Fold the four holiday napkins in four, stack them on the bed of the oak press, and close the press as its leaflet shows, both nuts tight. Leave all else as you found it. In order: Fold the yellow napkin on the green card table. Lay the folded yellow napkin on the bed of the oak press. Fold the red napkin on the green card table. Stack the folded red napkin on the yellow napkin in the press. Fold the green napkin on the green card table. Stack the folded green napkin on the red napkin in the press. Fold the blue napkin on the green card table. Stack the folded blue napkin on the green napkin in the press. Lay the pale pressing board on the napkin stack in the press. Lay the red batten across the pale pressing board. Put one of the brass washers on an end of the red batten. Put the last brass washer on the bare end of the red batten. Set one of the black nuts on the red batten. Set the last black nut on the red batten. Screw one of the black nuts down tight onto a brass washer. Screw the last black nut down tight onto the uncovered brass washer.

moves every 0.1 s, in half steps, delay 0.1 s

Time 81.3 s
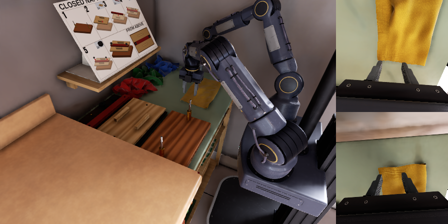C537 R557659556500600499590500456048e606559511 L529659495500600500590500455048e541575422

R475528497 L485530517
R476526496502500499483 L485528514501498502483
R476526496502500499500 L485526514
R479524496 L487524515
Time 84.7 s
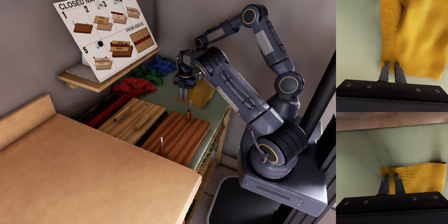C537 R548671557501600500590500456011e596567514 L522671502500600500590500456013e539586430

R500438497e522480493 L503440498
R500444497 L503444498
R502466499 L502464499
hold
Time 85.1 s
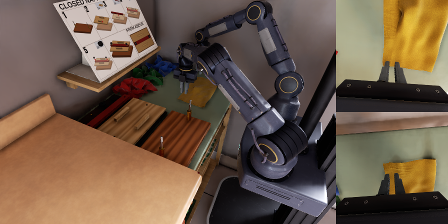C537 R548661556500600500590500456011e600564512 L522661502500600500590500456012e540582428

hold
hold
hold
R508494478501486502506 L499498498499514498505
R515492458502472503511 L497496500499526496510
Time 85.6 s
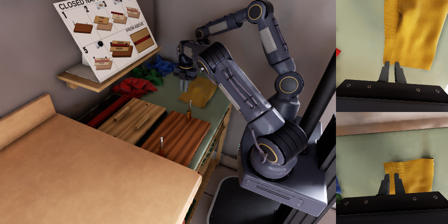C537 R548660557500600500590500456011e600563512 L522659502500600500590500456012e540581428

R518490445505466504500 L497494500501532494500
R520492447504466502517 L497494500502534496516
R520492447502466503500 L496496501500534497500
R519492450502466503508 L496496501499532496505
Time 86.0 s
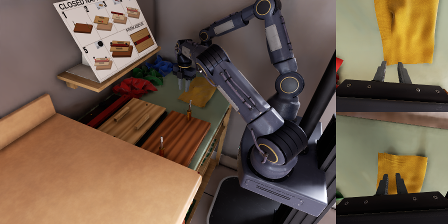C537 R551658547498600503597503477025e607557508 L522659503503600500578498438028e539584428

R518490448504466502500 L497496500499532496500
R517490447504466502506 L497496500500532497506
R518492448501466502500 L497496500500532497500
R519492450501466502505 L497496500499532496505
